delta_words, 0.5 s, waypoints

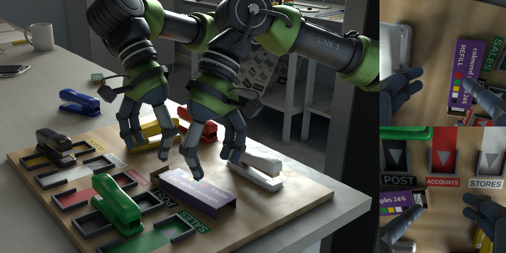R -75 343 699, 0 100 0, -70 0 71, 57, tips 0 -38 145, 12 36 146, -12 36 146. L 38 342 637, 4 100 4, -72 6 -70, 57, tips 0 38 145, 12 -36 147, -12 -37 147. Camera 1160, 0 40 92, 100 1 0

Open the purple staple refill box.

R left 1 down 24 away 3 tipaway 0 close 1t500500500i500500500m500500500 L down 19 away 1 tipaway 0 open 1t500500500i500500500m500500500
